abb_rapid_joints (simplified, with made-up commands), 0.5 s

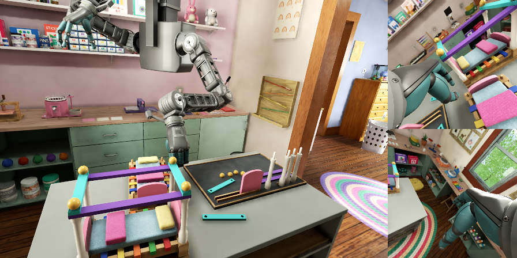R joints 112 15 -91 92 -105 86 -102, 544 49 517, 0 0 -100, 100 0 0, 96, tips 15 -12 123, 21 106 124, 4 106 125, -13 107 122. L joints 10 42 -5 91 9 -76 60, 543 541 155, 2 4 -100, -59 -80 -4, 11, tips 15 -29 124, 15 -65 125, 7 -45 70, -10 -40 65. Torso joints 605. Base. Camera 1006 908 507, -79 -51 -34, -56 82 6
T_ROB_R: MoveAbsJ [112.0,15.0,-91.1,92.5,-104.7,85.7,-101.9], v10, fine, tool0;
T_ROB_R: g_MoveTo 96.0;
T_ROB_R: Set_thumb [14.9,-12.0,123.1];
T_ROB_R: Set_index [21.1,105.6,124.2];
T_ROB_R: Set_middle [3.9,106.3,125.3];
T_ROB_R: Set_ring [-12.6,106.7,121.6];
T_ROB_L: MoveAbsJ [10.2,42.2,-5.2,90.5,9.2,-76.4,59.8], v10, fine, tool0;
T_ROB_L: g_MoveTo 10.7;
T_ROB_L: Set_thumb [15.2,-29.2,124.3];
T_ROB_L: Set_index [15.5,-65.1,125.3];
T_ROB_L: Set_middle [6.5,-44.7,70.2];
T_ROB_L: Set_ring [-9.8,-40.1,64.8];
Set_torso [605.2];
Set_base [0.0,0.0,0.0];

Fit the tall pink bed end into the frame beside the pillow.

T_ROB_L: MoveAbsJ [-12.3,49.3,14.7,100.6,18.9,-74.0,57.3], v300, fine, tool0;
T_ROB_L: g_MoveTo 10.9;
T_ROB_L: Set_thumb [14.9,-29.0,124.3];
T_ROB_L: Set_index [15.3,-64.9,125.2];
T_ROB_L: Set_middle [6.5,-44.7,72.2];
T_ROB_L: Set_ring [-9.8,-39.9,66.0];
